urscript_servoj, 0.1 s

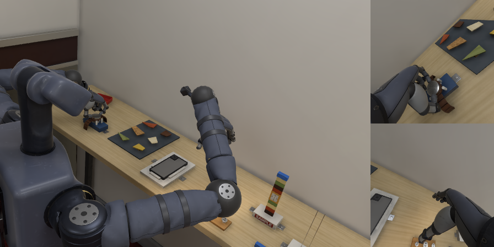R joints 97 23 -68 88 62 -98 57, 606 -71 214, 0 0 -100, 100 0 0, 96, tips 15 -12 123, 21 106 124, 4 106 125, -13 107 122, -28 104 102. L joints 62 97 -62 111 79 -54 24, 465 489 42, -1 0 -100, -100 -8 1, 21, tips 16 -22 106, 17 -71 107, 6 -44 66, -10 -40 58, -21 -40 53. Torso joints 576. Camera -199 -741 855, 61 62 -49, 76 -62 16
servoj([1.6988, 0.4011, -1.1784, 1.5323, 1.0874, -1.7086, 1.0029]) # right
rq_move(0) # right
set_thumb([0.015, -0.012, 0.123]) # right
set_index([0.021, 0.106, 0.124]) # right
set_middle([0.004, 0.106, 0.125]) # right
set_ring([-0.013, 0.107, 0.122]) # right
set_little([-0.028, 0.104, 0.102]) # right
servoj([1.0828, 1.6859, -1.0898, 1.9304, 1.3719, -0.9503, 0.4244]) # left
rq_move(200) # left
set_thumb([0.016, -0.022, 0.106]) # left
set_index([0.017, -0.071, 0.107]) # left
set_middle([0.006, -0.044, 0.066]) # left
set_ring([-0.010, -0.040, 0.058]) # left
set_little([-0.021, -0.040, 0.053]) # left
set_torso([0.576])

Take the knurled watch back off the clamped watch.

servoj([1.0703, 1.6301, -1.0538, 2.0185, 1.0878, -1.1778, 0.9752]) # left
rq_move(240) # left
set_thumb([0.017, -0.027, 0.105]) # left
set_index([0.018, -0.063, 0.105]) # left
set_middle([0.006, -0.044, 0.064]) # left
set_little([-0.021, -0.041, 0.052]) # left
